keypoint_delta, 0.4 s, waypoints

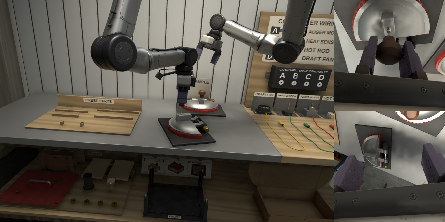R 198 143 1122, -26 96 -4, 87 25 42, 94. L 76 280 894, 0 100 0, 6 0 100, 36. Base. Camera 433, 2 35 94, 100 -5 0

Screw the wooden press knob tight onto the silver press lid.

R500500500 L499509499498500464502500534 B500500500
